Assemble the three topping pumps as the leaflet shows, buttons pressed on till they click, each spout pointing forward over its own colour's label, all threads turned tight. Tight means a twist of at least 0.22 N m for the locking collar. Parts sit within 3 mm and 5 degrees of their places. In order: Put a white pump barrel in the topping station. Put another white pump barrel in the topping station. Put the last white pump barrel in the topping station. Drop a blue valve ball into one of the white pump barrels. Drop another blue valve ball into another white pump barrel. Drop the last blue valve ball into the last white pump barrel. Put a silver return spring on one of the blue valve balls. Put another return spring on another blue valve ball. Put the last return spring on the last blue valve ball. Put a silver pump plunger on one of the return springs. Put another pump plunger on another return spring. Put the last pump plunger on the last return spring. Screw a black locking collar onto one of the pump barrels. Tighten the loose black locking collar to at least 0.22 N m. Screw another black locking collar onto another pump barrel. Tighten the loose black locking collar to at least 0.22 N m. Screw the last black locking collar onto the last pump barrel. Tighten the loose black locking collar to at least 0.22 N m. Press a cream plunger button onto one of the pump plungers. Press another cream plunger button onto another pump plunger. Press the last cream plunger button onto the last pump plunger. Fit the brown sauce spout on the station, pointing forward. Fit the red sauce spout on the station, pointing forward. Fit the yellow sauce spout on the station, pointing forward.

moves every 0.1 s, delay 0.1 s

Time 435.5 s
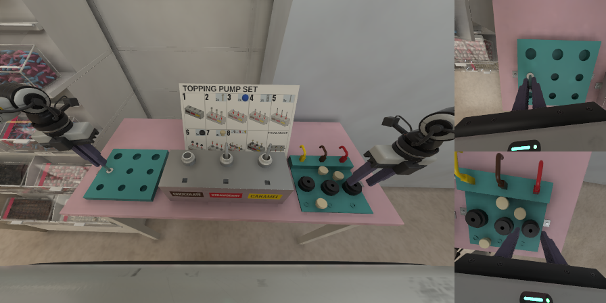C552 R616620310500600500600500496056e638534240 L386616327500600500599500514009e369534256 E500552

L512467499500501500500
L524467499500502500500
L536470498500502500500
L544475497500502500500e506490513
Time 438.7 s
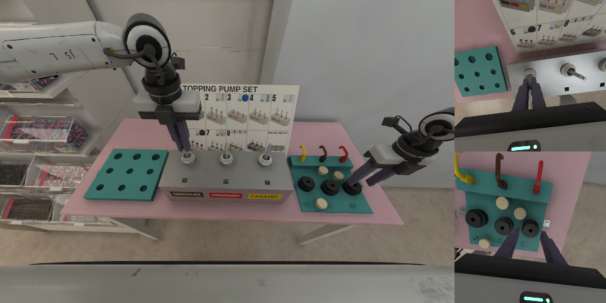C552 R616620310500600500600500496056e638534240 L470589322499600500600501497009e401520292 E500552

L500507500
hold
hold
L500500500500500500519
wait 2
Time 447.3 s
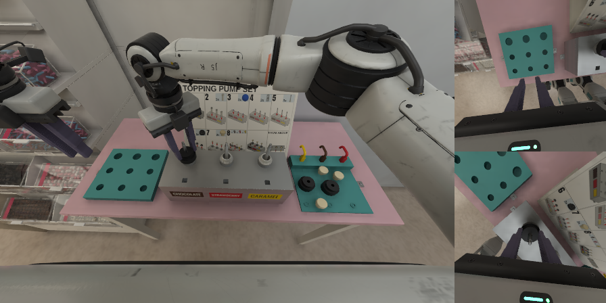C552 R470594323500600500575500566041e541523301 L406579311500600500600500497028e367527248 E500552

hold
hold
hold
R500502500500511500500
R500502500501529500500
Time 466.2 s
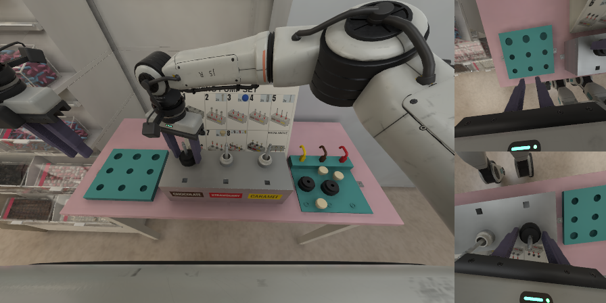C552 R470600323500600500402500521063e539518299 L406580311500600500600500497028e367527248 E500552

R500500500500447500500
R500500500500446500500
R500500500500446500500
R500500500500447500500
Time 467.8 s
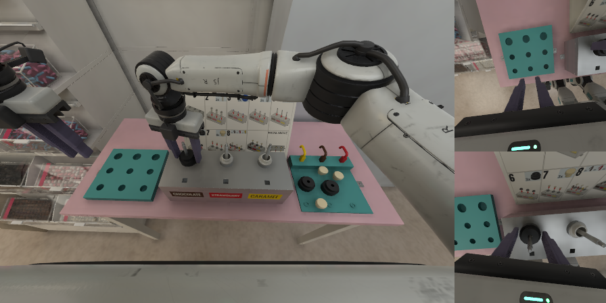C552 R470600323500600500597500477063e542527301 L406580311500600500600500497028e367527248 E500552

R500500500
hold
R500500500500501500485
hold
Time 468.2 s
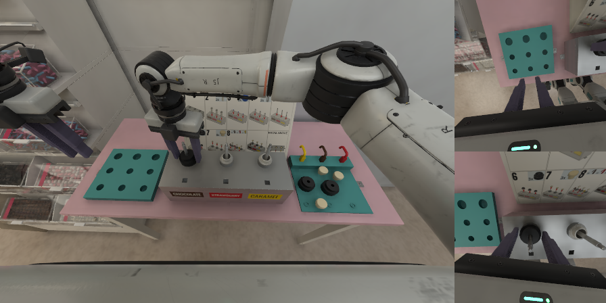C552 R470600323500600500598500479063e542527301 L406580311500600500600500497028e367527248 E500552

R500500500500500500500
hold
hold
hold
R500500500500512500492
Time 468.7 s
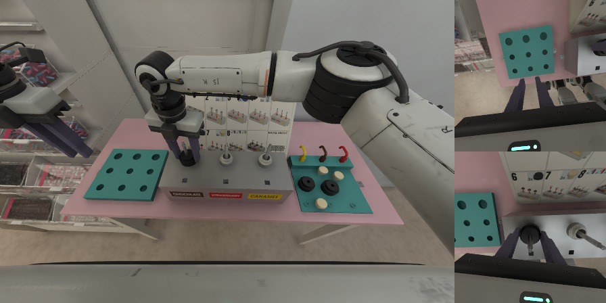C552 R470600323500600500598500479055e542527301 L406580311500600500600500497028e367527248 E500552

R500500500500534500500e499494499
R500501500500549500500
R500501500500554500500
R500501500500555500500
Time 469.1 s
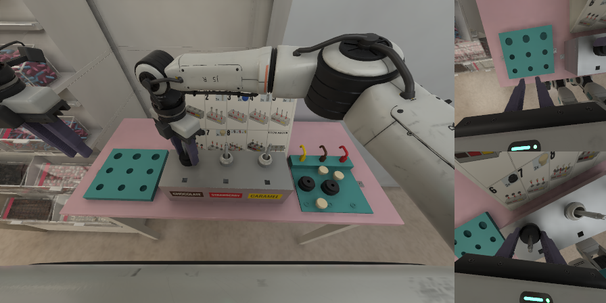C552 R470600323500600500573500431055e541525301 L406579311500600500600500497028e367527248 E500552

R499501500501554500500
R499501500501554500500
R499501500500554500500
R499501501501554500500
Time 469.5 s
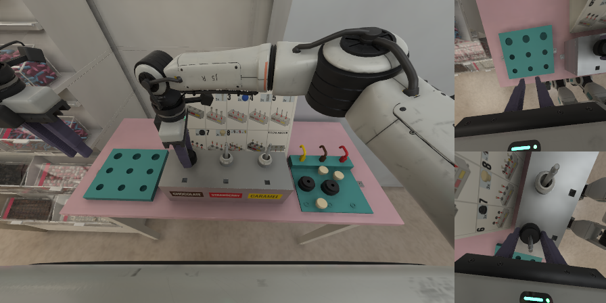C552 R470600323500600500498500400055e541523301 L406579311500600500600500497028e367527248 E500552

R499501501501555500500
R499501501501555500500
R499501501501554500500
R500501501501554500500
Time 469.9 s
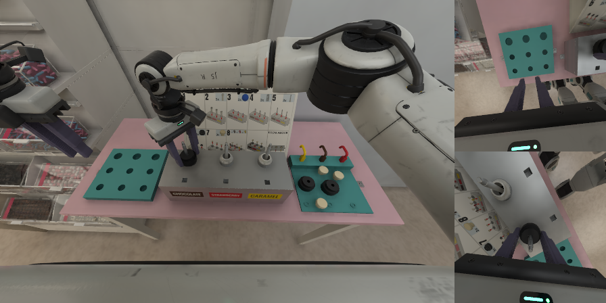C552 R470600323500600499425500434055e540522300 L406579311500600500600500497028e367527248 E500552

R500501501501554500500
R500501501501554500500e497491498
R500501501501555500500
R500501501501555499500
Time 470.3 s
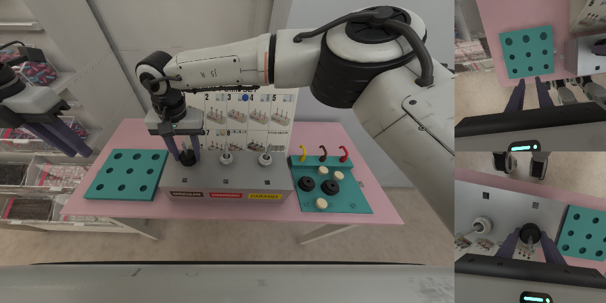C552 R470600323499600499400500510055e540519300 L406579311500600500600500497028e367527248 E500552

R500501501501554499500
R500501501501554499500
R500501501500554499500
R501501501500542500500
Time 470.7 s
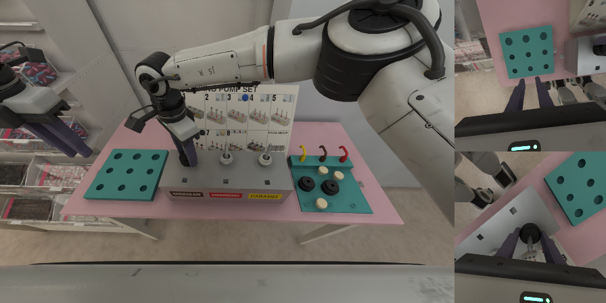C552 R470600323500600500440500580055e539516299 L406579311500600500600500497028e367527248 E500552

R501501501500520500500
hold
hold
R500500500500500500500
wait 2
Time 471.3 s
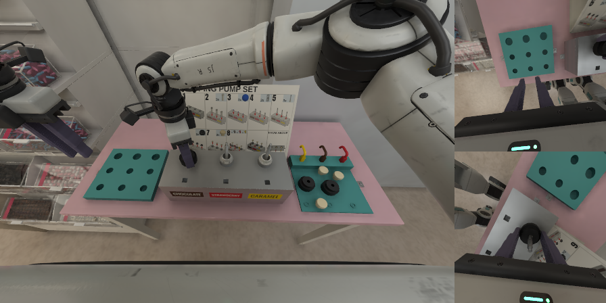C552 R470600323500600500463500593055e538514298 L406579311500600500600500497028e367527248 E500552

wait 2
R500500500500509500500
R500500500500519500500
R500500500500524500500
R501500500500524500500
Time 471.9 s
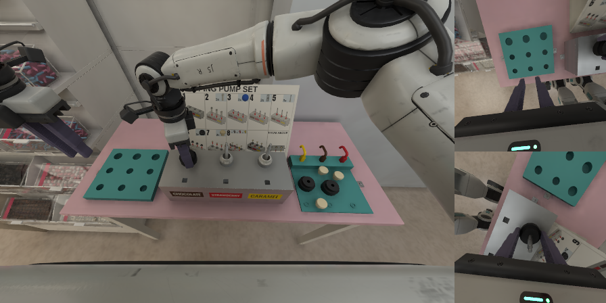C552 R470600322499600500474500597055e538514298 L406579311500600500600500497028e367527248 E500552

R501500500500517500500
hold
hold
R500500500500502500510
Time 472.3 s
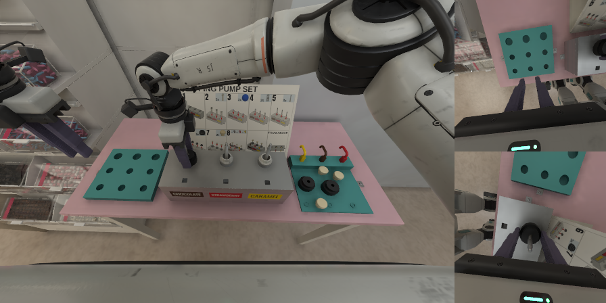C552 R470601323499600500495500600055e538513298 L406579311500600500600500497028e367527248 E500552

R500500500500502500508
hold
hold
hold
hold
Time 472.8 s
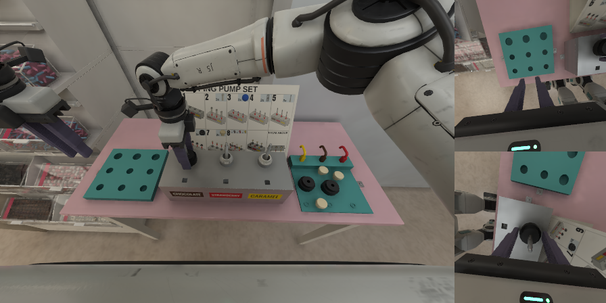C552 R470601323500600500496500600063e538513298 L406579311500600500600500497028e367527248 E500552

R500499500
R500493500
R500487500
R500490500
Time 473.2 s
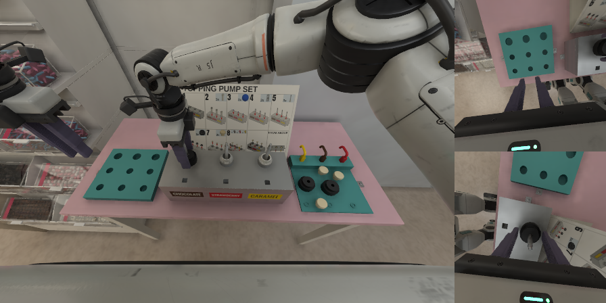C552 R470598323500600500497500600063e538512297 L406579311500600500600500497028e367527248 E500552

hold
hold
hold
R500486500500500500493
R500472500
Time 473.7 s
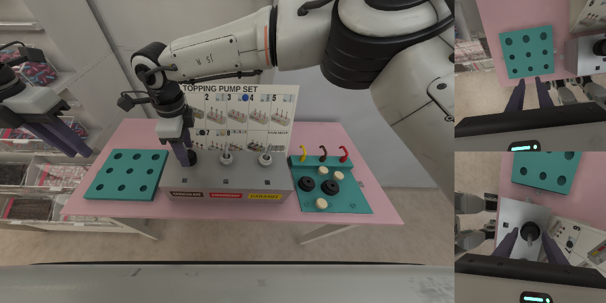C552 R470597323500600500497500600063e538511297 L406579311500600500600500497028e367527248 E500552

R500461500
R502457500499498500500
R513464499499486500500
R526476498500473500500
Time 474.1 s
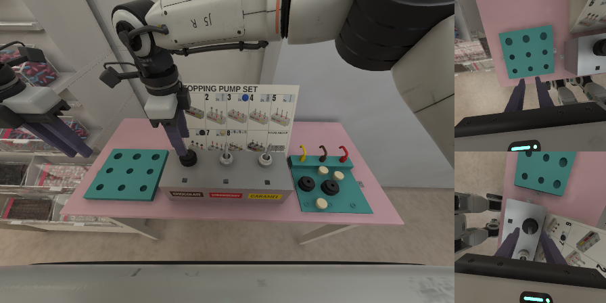C552 R470581323499600500496500600056e540504295 L406579311500600500600500497028e367527248 E500552

R540487496500466499500
R550494495500464499500
R554499495499465500500
R554501495499465500500
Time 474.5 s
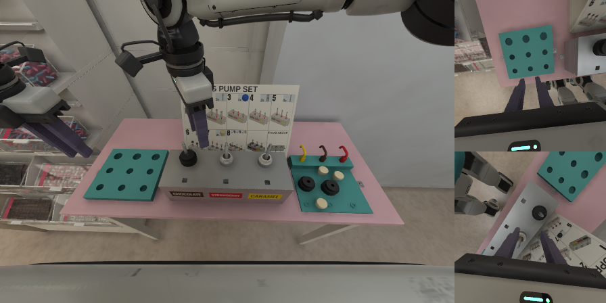C552 R486574321500600501451499587056e557499296 L406579311500600500600500497028e367527248 E500552

R554502494500465499500
R554502494500466499500
R554501495499466499500
R554501495499466499500
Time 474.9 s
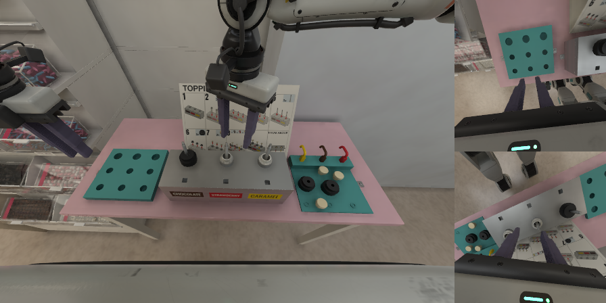C552 R510574318499600501413499550056e582502294 L406579311500600500600500497028e367527248 E500552

R554502495499466499500
R553504494499465499500
R552508495500464499500e542514477
R552513495500464499500e540516474
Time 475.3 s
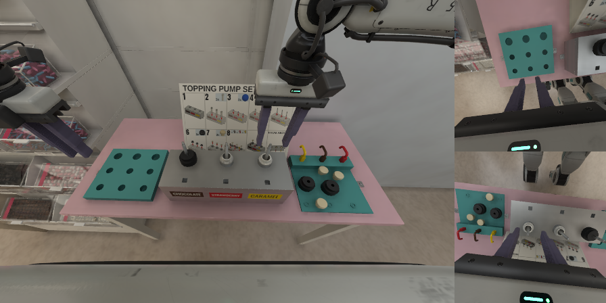C552 R534575316499600500400499500056e603508287 L406579311500600500600500497028e367527248 E500552

R549520495499464499500e536519474
R547526495499464499500
R544529496500465499500
R543532495500465500500
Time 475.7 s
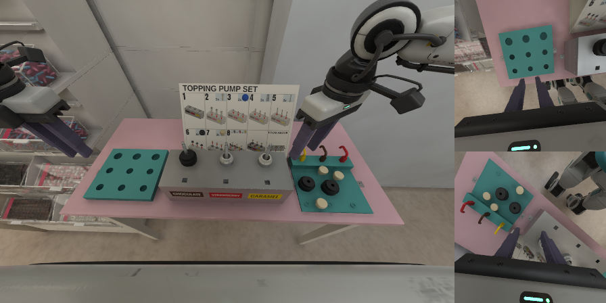C552 R556584314500600500415500448056e620516275 L406579311500600500600500497028e367527248 E500552

R542533496500465500500
R543533496500466499500
R542533496500466499500
R542533496500465500500
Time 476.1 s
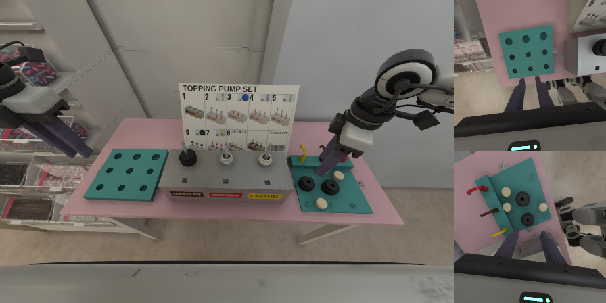C552 R575598312500600500453500412056e630526262 L406579311500600500600500497028e367527248 E500552

R541534496500464500500
R537535496500465499500
R525531497500472499500
R514524498500480500500e501503496
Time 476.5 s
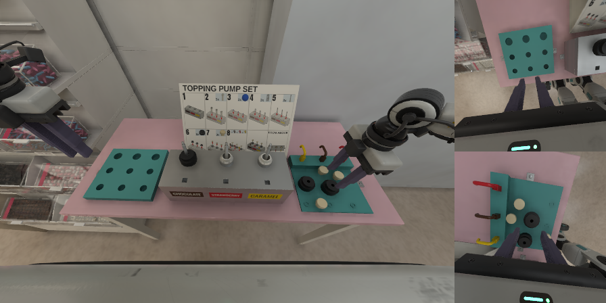C552 R592613310500600500504500400056e635532251 L406579311500600500600500497028e367527248 E500552

R506513500500489500500e500500499
Re500499500
hold
hold
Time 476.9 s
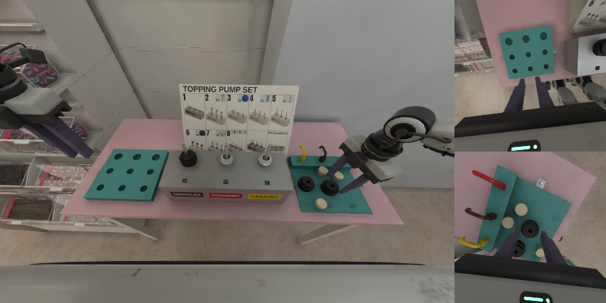C552 R596621310500600500523500403056e636534249 L406580311500600500600500497028e367527248 E500552

hold
hold
R499500500
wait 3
R500507500
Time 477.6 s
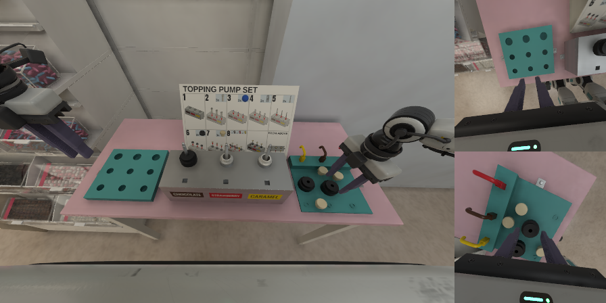C552 R596621310500600500523500403056e636534250 L406580311500600500600500497028e367527248 E500552

R500515500
R500517500
R500513500
R500507499
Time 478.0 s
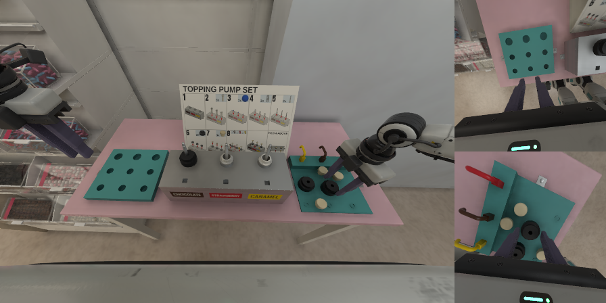C552 R596625310500600499523499403056e635535251 L406580311500600500600500497028e367527248 E500552

R500502500
hold
hold
R500500500500500500479
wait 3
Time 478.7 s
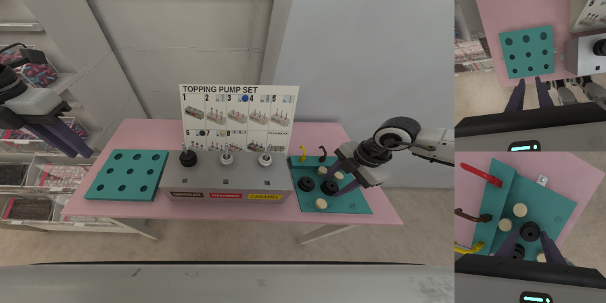C552 R596627310500600500523500403056e635535251 L406580311500600500600500497028e367527248 E500552

hold
hold
hold
hold
R500500500500500500493
R500500500500500500504
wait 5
R500486500
R498472500500498500500
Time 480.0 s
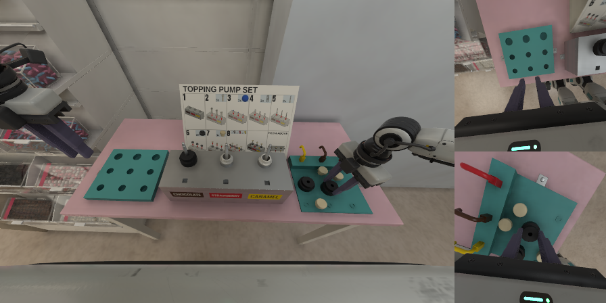C552 R596627310500600500523500403040e635535251 L406580311500600500600500497028e367527248 E500552

R489462501500488500500
R479459503500478500500
R470459504500474499500e493486518 Le500500499
R463462505499473500500
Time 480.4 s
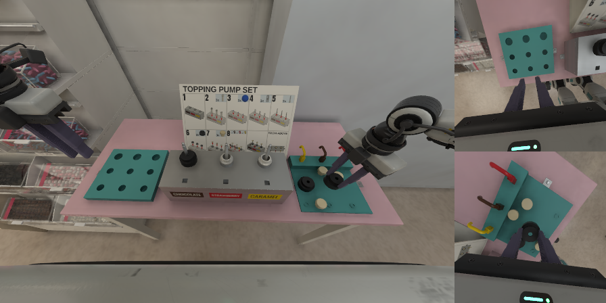C552 R591612310500600500539500408040e635532251 L406580311500600500600500497028e367527248 E500552

R460463505499473500500
R459464505499473500500
R459464505500473500500
R459464505500474501500
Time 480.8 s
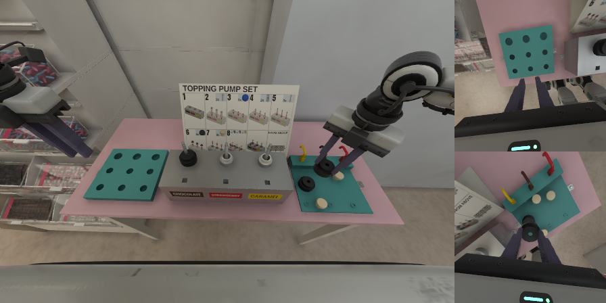C552 R574595312501600500573499432040e630525263 L406579311500600500600500497028e367527248 E500552

R459464505500474501500e475477528
R458465505500473500500
R456469505500473500500
R453474506499473501500
